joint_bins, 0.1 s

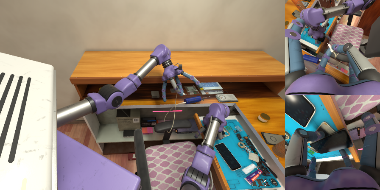R joints 34 16 72 42 -116 -12, 704 -453 23, 18 -19 -96, 73 69 0, 77, tips 0 -48 178, 118 0 175, 2 49 178, -118 0 176. L joints 71 -21 35 98 -138 93, 662 -173 315, -33 -68 -66, -91 6 40, 1, tips 0 9 177, 115 0 177, 0 -11 178, -116 0 177. Camera 53 -191 852, 64 29 -71, 44 -90 2

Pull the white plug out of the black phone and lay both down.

128 128 128 128 128 128 110 128 128 128 130 128 127 128 128 128 125 128 125 128 128 128 128 128 128 0 128 128 128 128 128 128 128 128 128 128 128 128
